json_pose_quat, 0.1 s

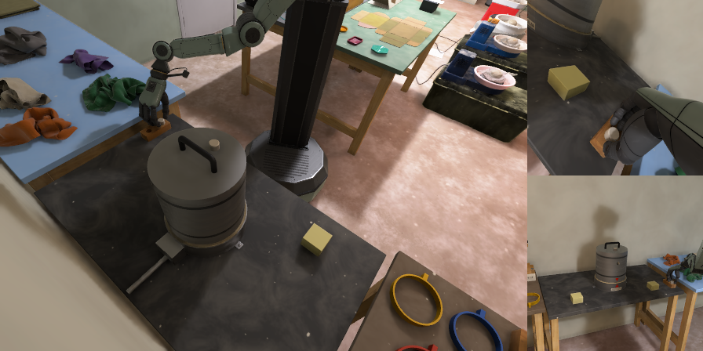R 428 -570 52, 0 1 -100, 96 -26 0, 34, tips 20 30 148, 27 83 150, 6 83 150, -16 82 146. Base. Camera 1261 -72 816, -63 -3 -78, -14 99 8
{"arm": {"position": [0.428, -0.570, 0.052], "rotation": [0.002, -0.795, -0.606, -0.002], "gripper": 0.034, "thumb": [0.020, 0.030, 0.148], "index": [0.027, 0.083, 0.150], "middle": [0.006, 0.083, 0.150], "ring": [-0.016, 0.082, 0.146]}, "base": [0.000, 0.000, 0.000]}

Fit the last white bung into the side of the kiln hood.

{"arm": {"position": [0.428, -0.570, 0.053], "gripper": 0.026, "thumb": [0.020, 0.034, 0.148], "index": [0.027, 0.079, 0.150], "middle": [0.005, 0.078, 0.150], "ring": [-0.016, 0.077, 0.146]}}
